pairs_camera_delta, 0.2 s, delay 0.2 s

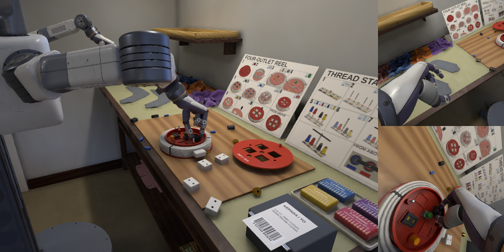R 25 31 869, 8 100 5, 89 -10 45, 8, tips 15 31 124, 15 63 125, 6 45 63, -10 43 56, -22 42 51. L -403 -332 1276, 10 99 3, -95 11 -31, 27, tips 15 -14 124, 21 -77 125, 6 -34 76, -9 -32 67, -20 -34 61. Base. Camera 1225, 0 -92 -39

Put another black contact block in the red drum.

R: position x=+2 y=+3 z=+1 rotation rx=+0.3 ry=-0.5 rz=+1.4 grip=-8 thumb thumb_x=+1 thumb_y=+7 thumb_z=-2 index index_x=+1 index_y=-8 index_z=-2 middle middle_x=+0 middle_y=+0 middle_z=+0 ring ring_x=+0 ring_y=+0 ring_z=+0 little little_x=+0 little_y=+0 little_z=+0 | L: position x=+0 y=+0 z=+0 grip=-1 thumb thumb_x=+0 thumb_y=+0 thumb_z=+0 index index_x=+0 index_y=+0 index_z=+0 middle middle_x=+0 middle_y=+0 middle_z=+0 ring ring_x=+0 ring_y=+0 ring_z=+1 little little_x=+1 little_y=+0 little_z=+1 | base forward=+0 left=+0 turn_left=+0.0
